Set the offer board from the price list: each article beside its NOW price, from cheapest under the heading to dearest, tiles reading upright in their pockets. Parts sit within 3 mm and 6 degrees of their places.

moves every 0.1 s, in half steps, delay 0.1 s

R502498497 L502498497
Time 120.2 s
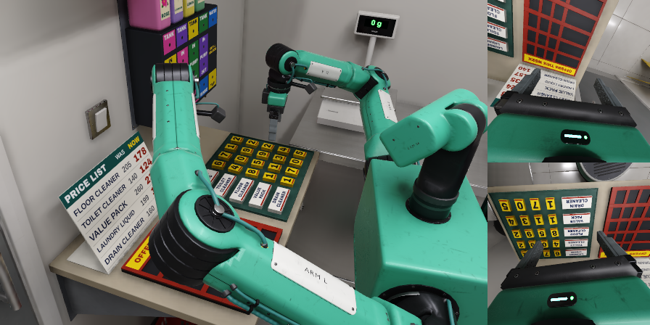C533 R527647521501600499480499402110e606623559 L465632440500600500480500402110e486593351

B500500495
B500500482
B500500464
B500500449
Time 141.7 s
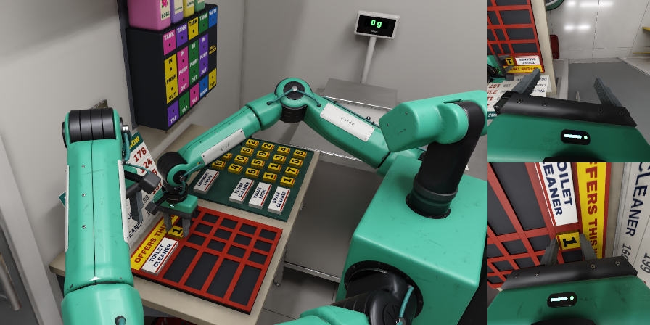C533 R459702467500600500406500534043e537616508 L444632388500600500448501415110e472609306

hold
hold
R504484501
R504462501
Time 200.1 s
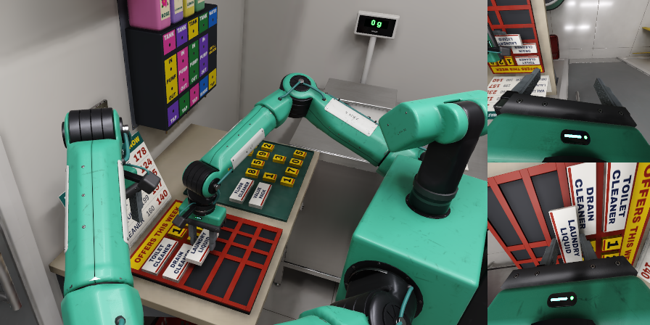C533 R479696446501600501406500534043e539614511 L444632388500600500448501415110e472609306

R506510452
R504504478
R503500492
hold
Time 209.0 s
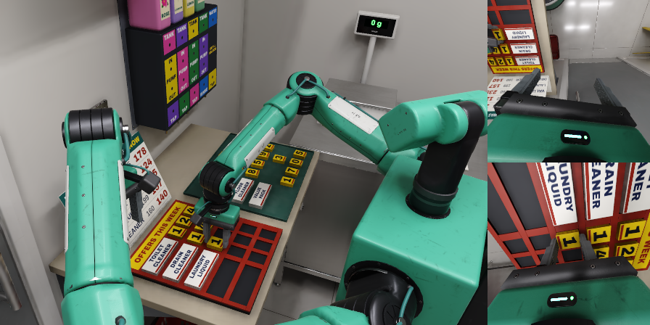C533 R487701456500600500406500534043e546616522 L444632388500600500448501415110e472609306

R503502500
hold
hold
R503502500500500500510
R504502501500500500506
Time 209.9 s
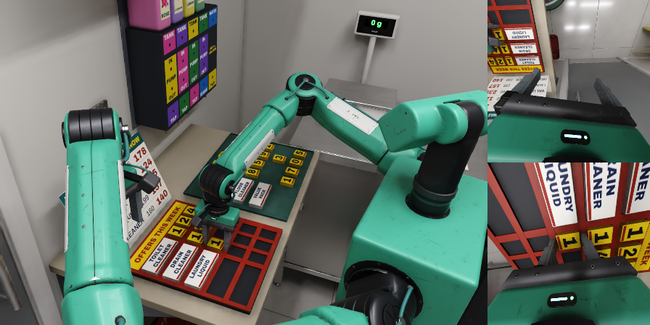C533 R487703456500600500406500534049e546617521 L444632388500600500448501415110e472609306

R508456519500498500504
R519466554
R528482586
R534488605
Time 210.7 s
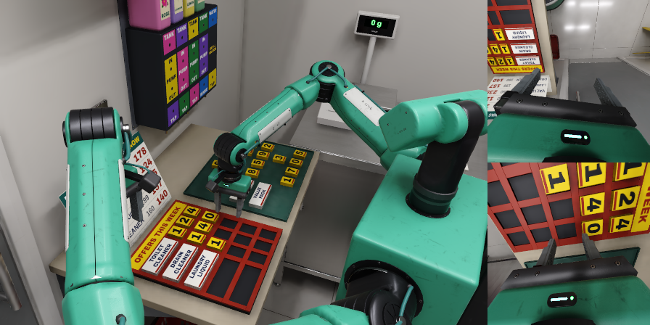C533 R496694483500600500406500533053e566612538 L444632388500600500448501415110e472609306

R536498612
R536500612
R534500611
R534500611501498498500
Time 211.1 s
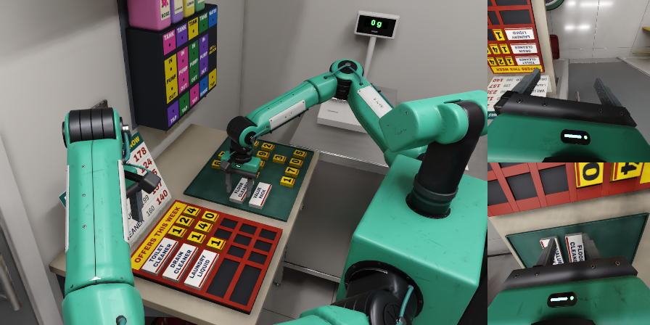C533 R503694506500600500405500532053e583615548 L444632388500600500448501415110e473609306

R534502611e564514525
R534504611e562512521
R533504610e558516519
R534504611500498500500e551520516
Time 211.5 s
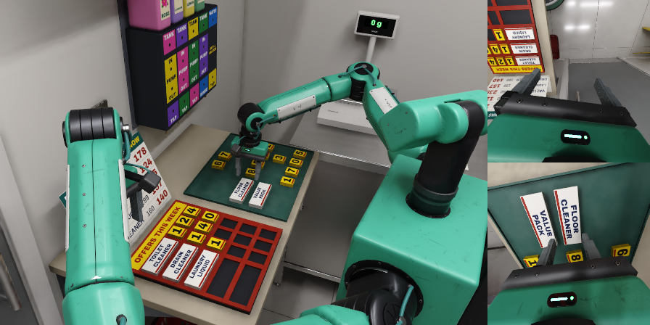C533 R511695530500600500405500531053e598618554 L444632388500600500448501415110e472609306

R534506608e546518512
R532510601
R526510582
R518508559
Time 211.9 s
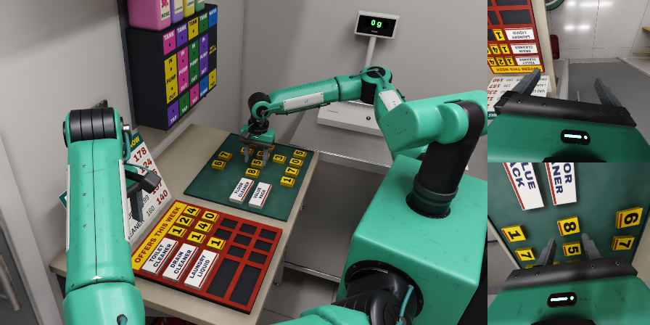C533 R518696552500600499405500531053e609622557 L444632388500600500448500415110e472610306

R509504534
R505500514
hold
hold
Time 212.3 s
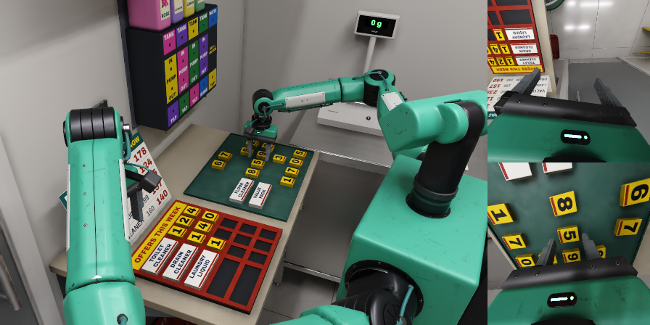C533 R521698561500600500405500531053e612624557 L444632388500600500448500415110e472609306

hold
hold
hold
R500498497
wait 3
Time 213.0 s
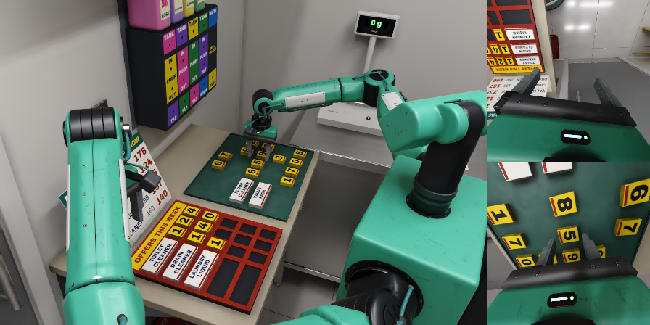C533 R520698560500600500405500531053e611624557 L444632388500600500448500415110e472610306

R501516498500498500500
R501532498
R503532500
R503520500
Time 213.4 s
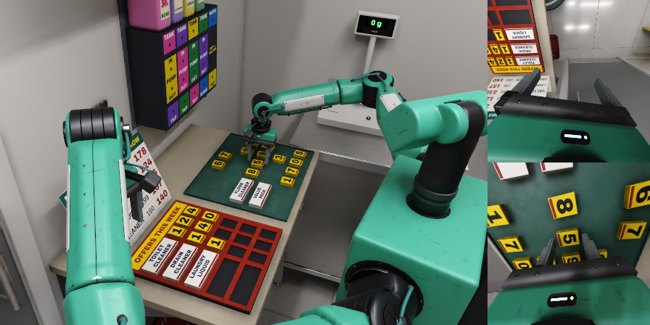C533 R520702560501600500405501530053e611625558 L444632388500600500448500415110e472610306

hold
R502502497
R501500498
R503500500502500501460
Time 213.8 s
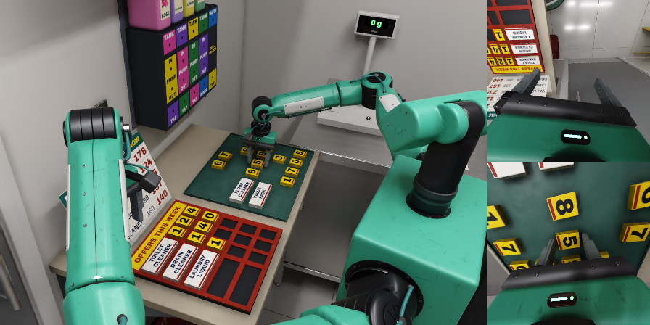C533 R520704560500600500405500530053e611627558 L444632388500600500448500415110e473609306

R503498500502500501460
R503498500500500500460
R501498498500500500490
R501484498500500500490
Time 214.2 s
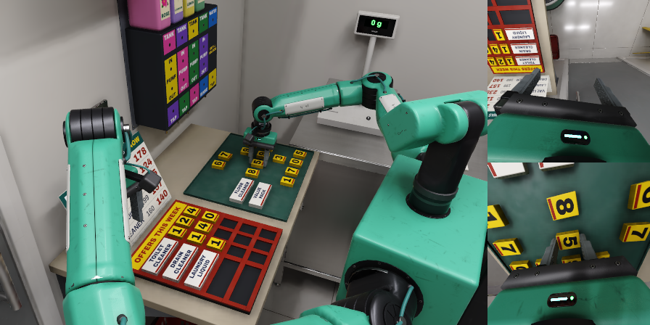C533 R521704560500600500405500530043e611627558 L444632388500600500448500415110e472610306

R501460498500500500490e500482497
R497450480e494476495
R486458445e480476493
R478474413e466482492
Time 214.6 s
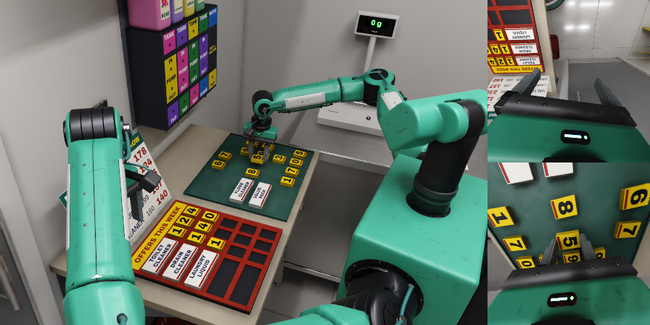C533 R520697558500600500405500530043e611624557 L444632388500600500448500415110e472609306

R471482396500502500500e453482490
R470488390e445482486
R470492387e440480483
R470494387
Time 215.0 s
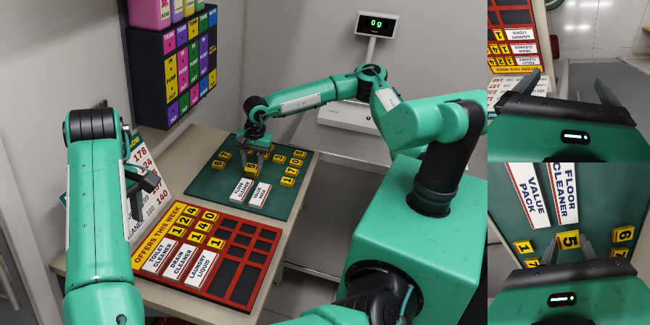C533 R513694537500600501405500531043e603619555 L444632388500600500448500415110e472609306

R471494386497502500500
R471496386
R470498387e422484467
R470502387500502500500
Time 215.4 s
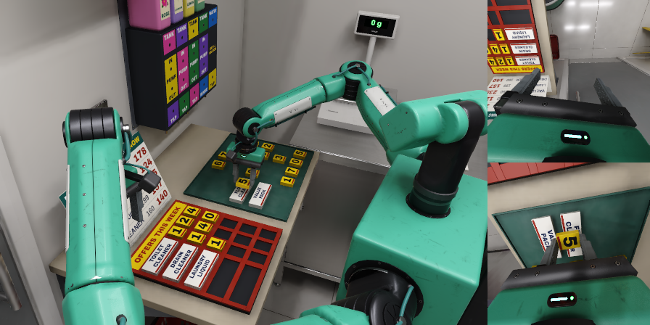C533 R506693513500600500405500532043e590616551 L444632388500600500448500415110e472609306

R470502387
R471504388
R471506388
R470508393e419496444
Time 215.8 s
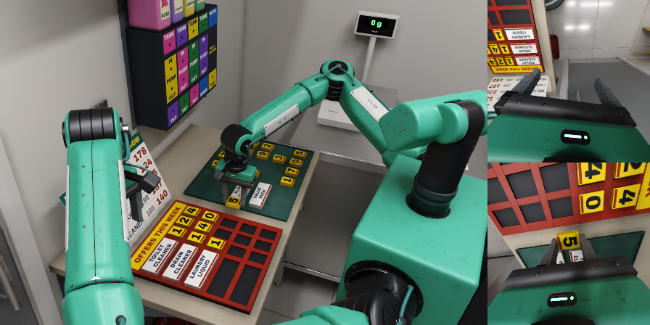C533 R498694490500600501406500533043e573613543 L444632388500600500448500415110e472609306

R473510400499502502500e424494441
R478510416e439504452
R486510439e455510464
R492508467
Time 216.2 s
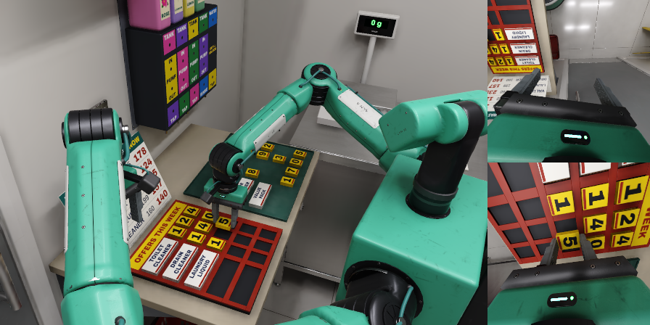C533 R492697470500600501406500534043e557613532 L444632388500600500448501415110e472609306

R500502487
hold
hold
hold
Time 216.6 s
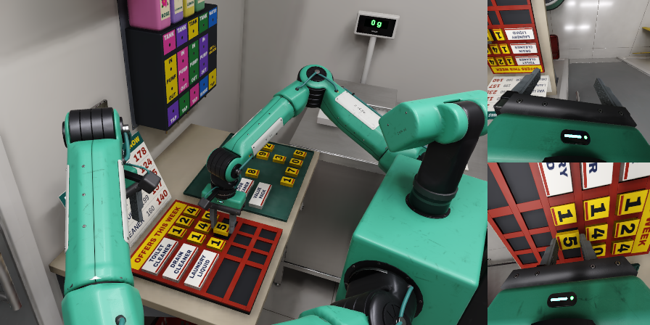C533 R491698467500600500406500534043e554613529 L444632388500600500448500415110e472609306

hold
hold
R502500504
hold
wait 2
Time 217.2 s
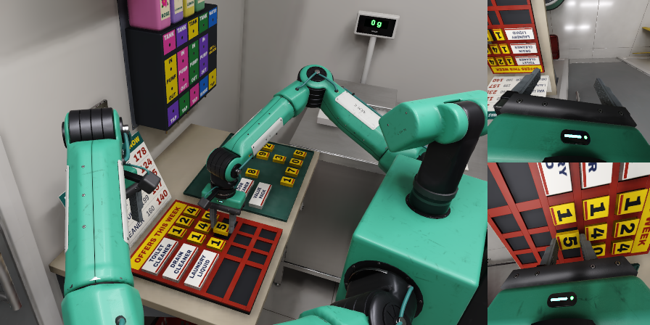C533 R491698468500600500406500534043e554613529 L444632388500600500448501415110e473609306

R504510501500502500500
R507520500
R506524499
R504518501
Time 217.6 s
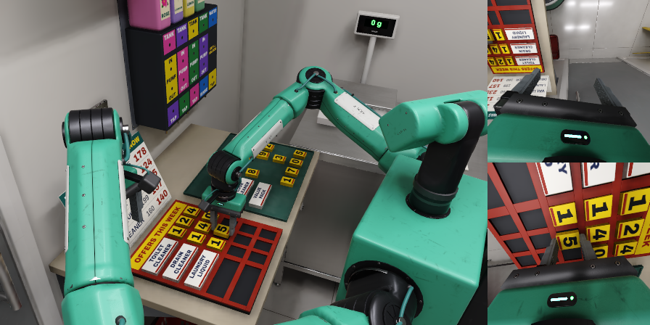C533 R492701468500600500406500534043e554614529 L444632388500600500448501415110e472609306

hold
R503502500
hold
hold
R502502501500500500510
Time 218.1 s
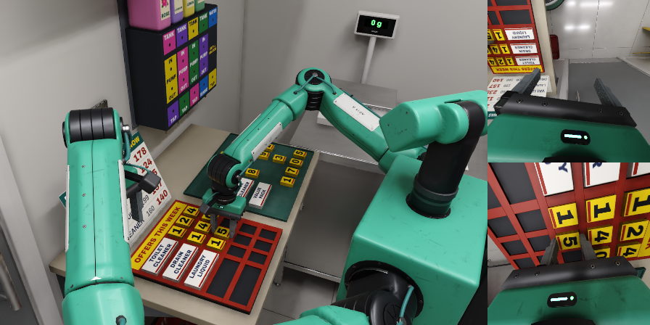C533 R492702468500600500406500534043e553616529 L444632388500600500448501415110e472609306

R502502501500500500506
R503496500
R504474501
R502454507500500500504
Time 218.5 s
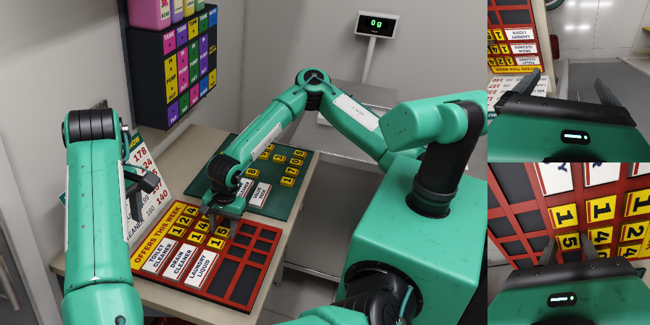C533 R492702467500600501406500534049e553616529 L444632388500600500448501415110e472609306

R501458536
R500476570500502500500
R500486597e549500542
R498490609499502502500
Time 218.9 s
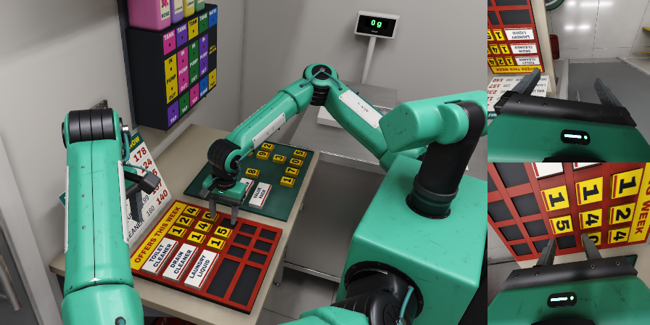C533 R492695477500600501406500535053e558613533 L444632388500600501448501415110e472609306

R498492609
R500494610500502500500
R499496612
R497498610
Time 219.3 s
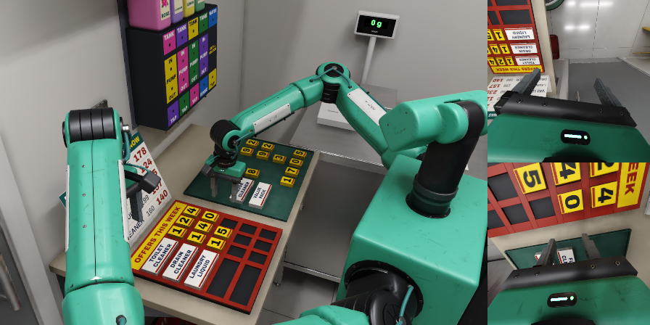C533 R491694500500600500407500536053e570615542 L444632388500600500448501415110e473609306

R497498610502502501500e532510521
R497498610
R499498612502502501500
R498502609500502500500
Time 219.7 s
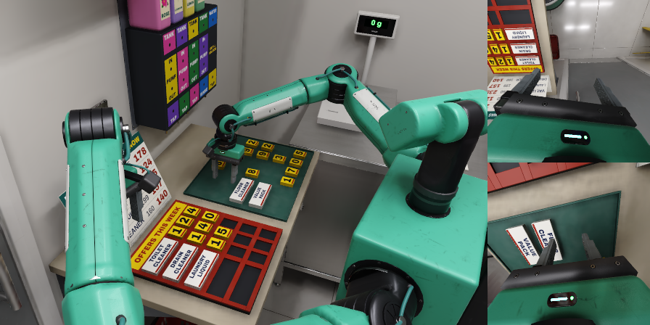C533 R491694523500600500407500537053e578618547 L444632388500600500448501415110e473609306

R497502610
R497504610501502498500
R499504612e500514503
R498506609502502501500
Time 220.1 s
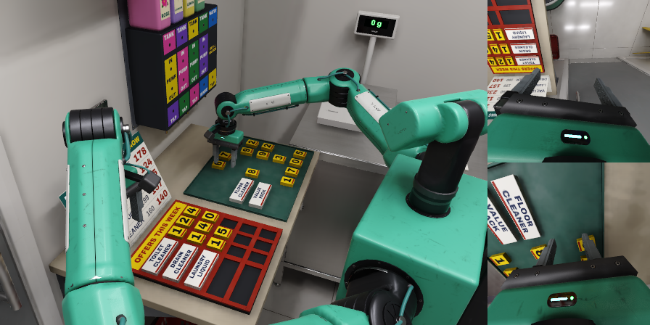C533 R491695547501600500408501538053e582622550 L444632388500600500448500415110e473609306

R499508602
R499510592502502501500
R500510570
R499506544
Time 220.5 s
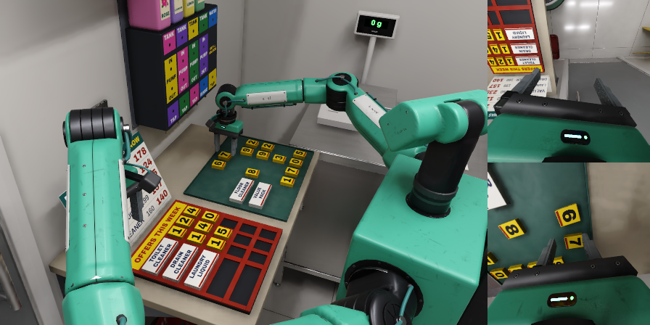C533 R491697568500600500408500540053e581626550 L444632388500600500448500415110e473609306

R500502520
R501500506
hold
R503498500
hold
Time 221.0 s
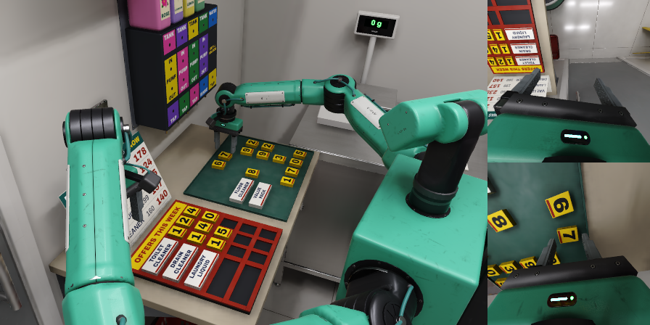C533 R490698572500600500408500539053e580628550 L444632388500600500448500415110e473609306

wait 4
R502514497500502500500
R504530495
R504532498
R503520500
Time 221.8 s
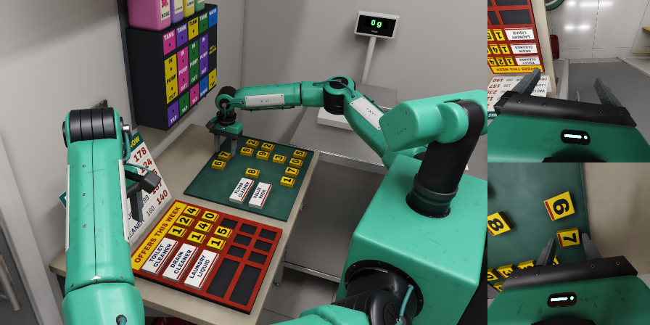C533 R490702571500600500408500540053e580629550 L444632388500600500448500415110e473609306

R503510500
hold
hold
R503498500500500500460
R503498500500500500460
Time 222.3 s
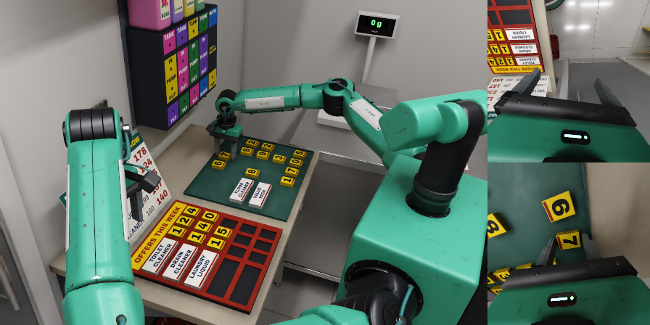C533 R491704571500600500408500540053e580630550 L444632388500600500448500415110e473609306

R501498498500500500460
R501498498500500500490
R501494498500500500490
R503474500500500500490
R502452494
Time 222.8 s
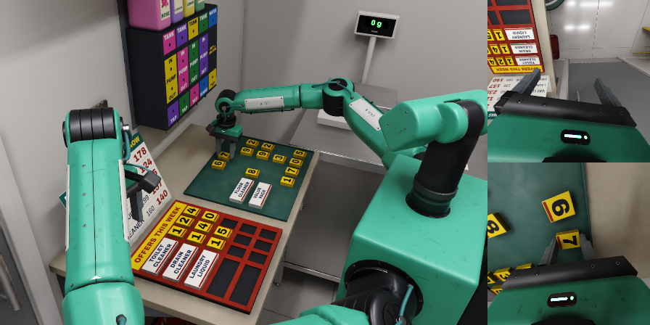C533 R491704571500600500408500540043e579630550 L444632388500600500448500415110e473609306

R506452465
R510466430e508470499
R509478404500498500500
R509484394
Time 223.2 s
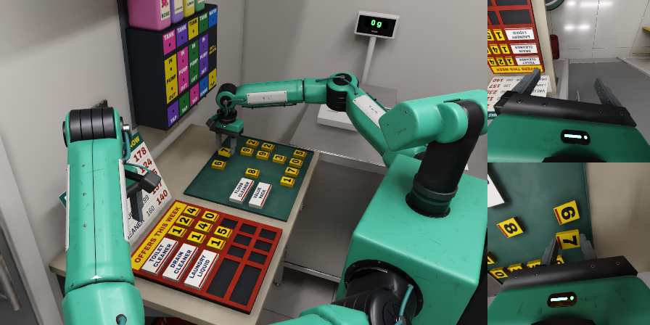C533 R491696564500600500408500540043e582625550 L444632388500600500448500415110e473609306

R511490388
R511492388500498500500
R511494388e486482489
R511496388497498500500e482482487
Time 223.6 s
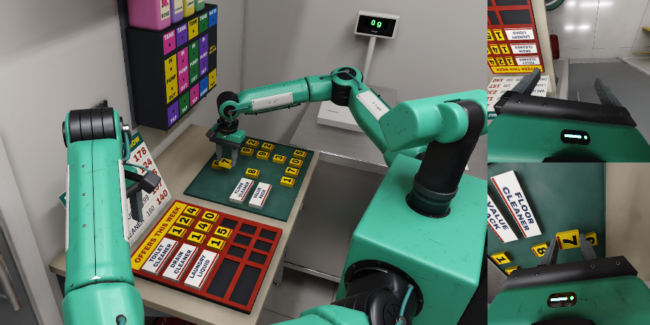C533 R492694542500600501408500539043e583621550 L444632388500600500448500415110e473609306

R512498387497496500500
R511500388
R511502388
R511504388498498499500
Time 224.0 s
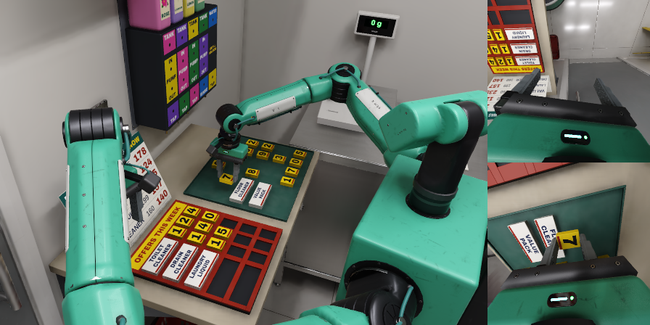C533 R494694519500600501407500537043e579617547 L444632388500600500448501415110e473609306

R510504390e456486472
R512508391500498500500
R511510398500498500500
R511512406
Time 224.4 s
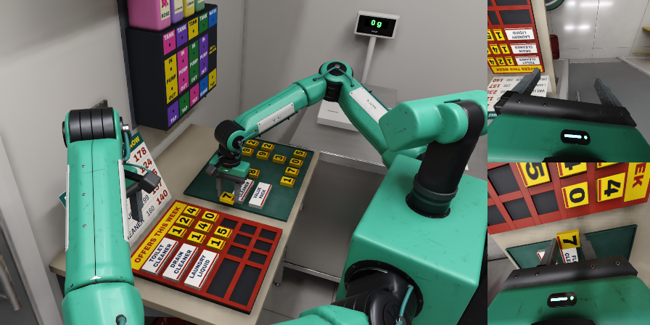C533 R495695495500600501407500536043e571614542 L444632388500600500448500415110e472609306

R508512429
R506510452499498502500
R504504478
hold
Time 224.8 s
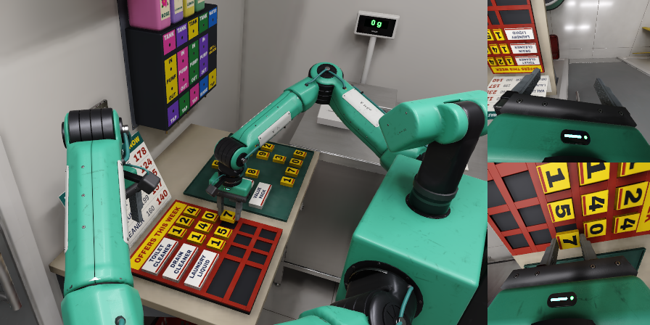C533 R496698480500600501406500535043e563614537 L444632388500600500448501415110e472609306

hold
hold
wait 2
R503510500
R504522501
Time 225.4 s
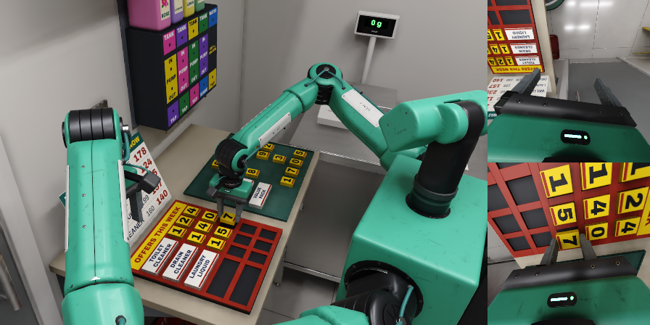C533 R496698479500600500406500535043e563614536 L444632388500600500448501415110e473609306

R504524501
R503516500
R503508500
hold
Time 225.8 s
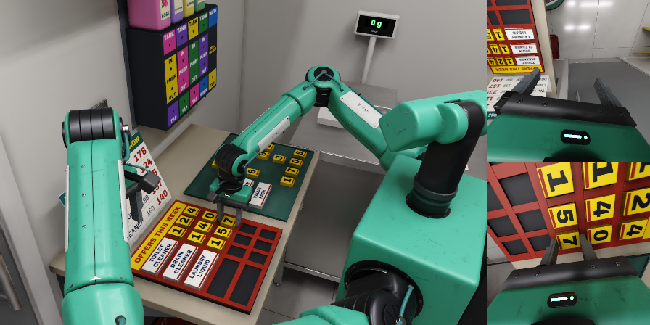C533 R496702479500600500406500535043e562616537 L444632388500600500448501415110e473609306

hold
hold
R502502501500500500510
R502502501500500500506
hold
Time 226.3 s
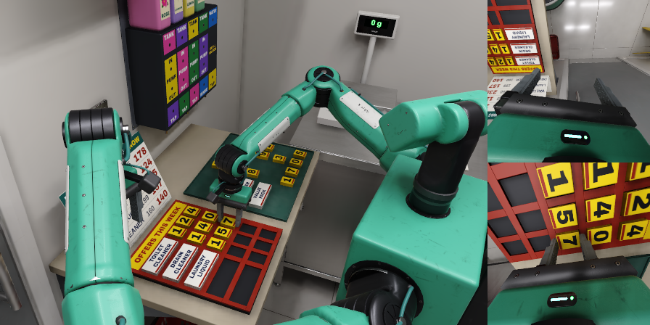C533 R496702479500600500406500535052e561617537 L444632388500600500448501415110e472609306

hold
R504484501
R504462501e507480498
R507454518500500500504e520478507
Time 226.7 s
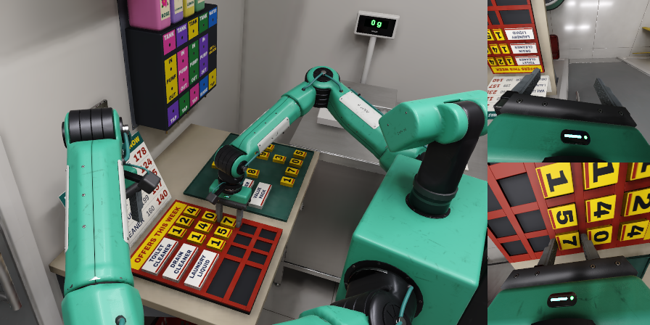C533 R496702479500600500406500535049e562616537 L444632388500600500448501415110e473609306

R512464547e536486522
R520478577e554496535
R524488595
R523494602
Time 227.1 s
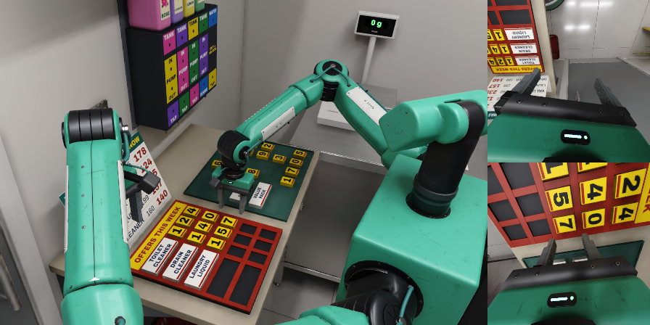C533 R498695487500600500406500535053e569613540 L444632388500600500448501415110e472609306

R523500602
R524506598
R523510592e554514528
R518514576
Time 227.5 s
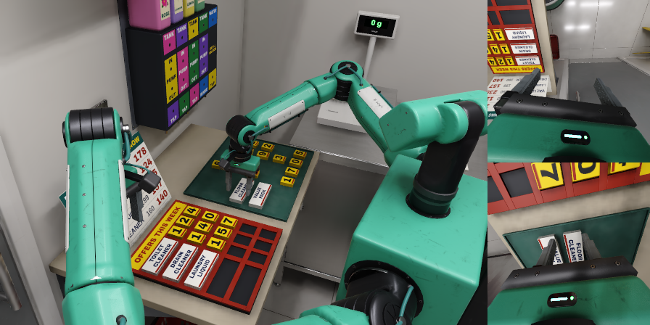C533 R503695508500600500406500535053e583616549 L444632388500600500448501415110e473609306

R513514552
R508512529
R503504512
hold
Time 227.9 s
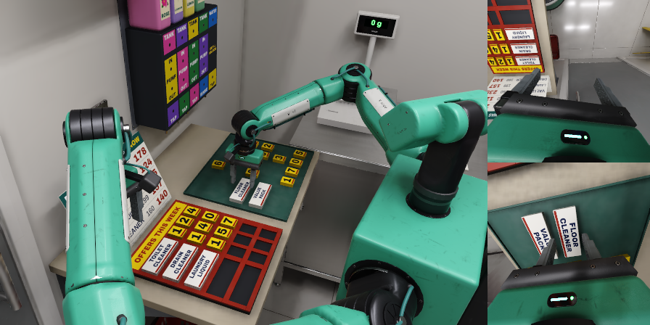C533 R506698520500600500406500535053e590618552 L444632388500600500448500415110e473609306

hold
hold
R504516498
R504532498
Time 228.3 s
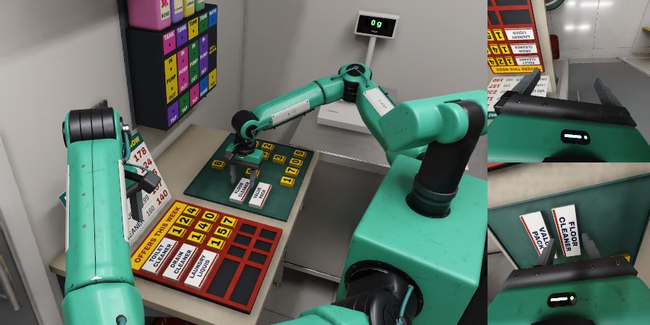C533 R506698521500600500406500535053e590618552 L444632388500600500448501415110e473609306

R503534500500502500500
R502520501
R503508500
R501502498
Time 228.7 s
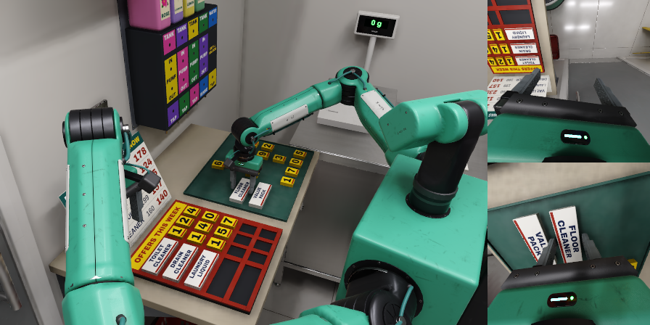C533 R506704521500600500407500536053e589621552 L444632388500600500448500415110e472609306

hold
R503500500500500500460
R503498500500500500460
R503498500500500500460
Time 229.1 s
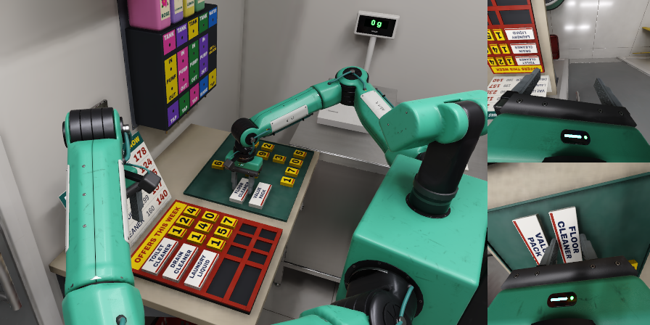C533 R506704521500600500407500536043e589621552 L444632388500600500448501415110e473609306

R503498500500500500490
R503494500500500500490
R503474500500500500490
R502452494
R498452466e488474489
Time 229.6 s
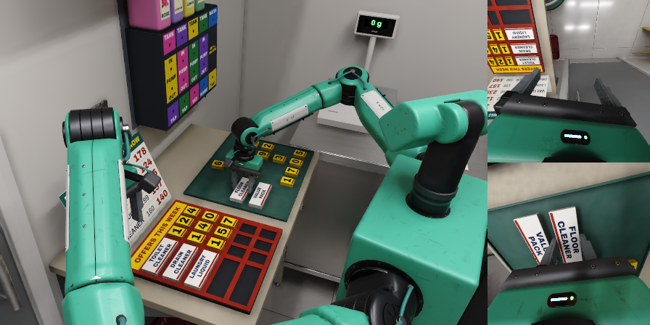C533 R506703521501600500407501536043e589621552 L444632388500600500448500415110e472609306

R494466431e467474480
R491480406e449480474
R489484394e443480470
R490490390499498502500e436484465
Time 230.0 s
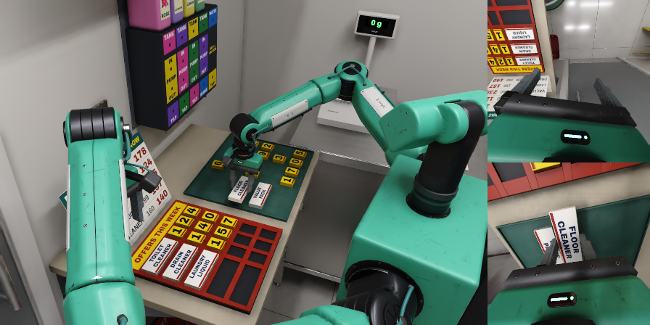C533 R504695508501600500407500535043e584616549 L444632388500600500448500415110e473609306

R491492388e434486461
R490494390e431488456
R490496390e428490449
R491498388e430494447
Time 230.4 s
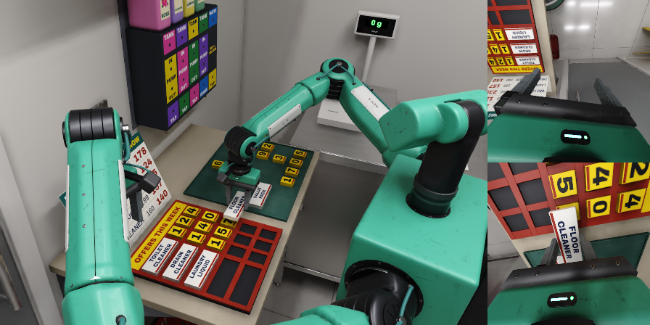C533 R501694486500600500406500535043e571612541 L444632388500600500448500415110e472609306

R491500388e429494442
R492502391
R492502391
R492504391
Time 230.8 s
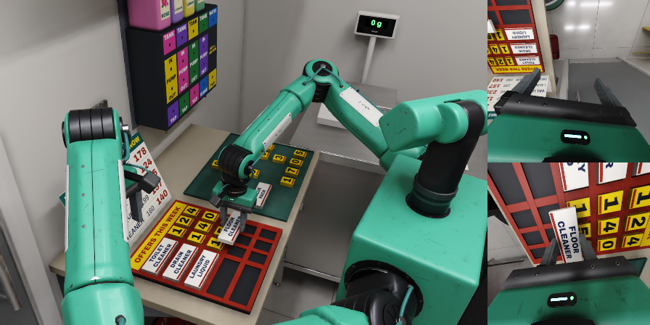C533 R498694462500600500406500535043e556610529 L444632388500600500448501415110e472609306

R490506393
R491510398e442504424
R493512410e450506427
R494512431e462510444
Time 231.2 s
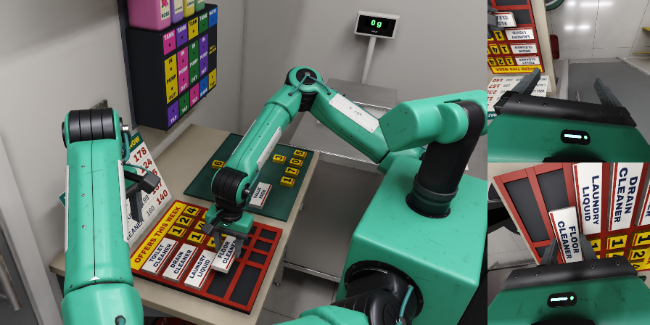C533 R495696440500600501406500535043e542610514 L444632388500600500448501415110e472609306

R499510454e475512464
R501504478
hold
hold
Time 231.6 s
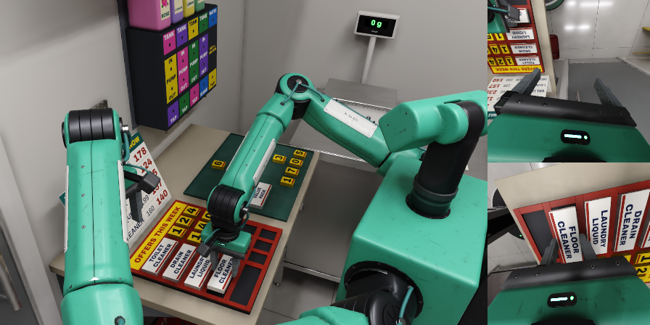C533 R494698429500600500406500535043e536611505 L444632388500600500448501415110e472609306

hold
R501508498
R500518500
R500522500
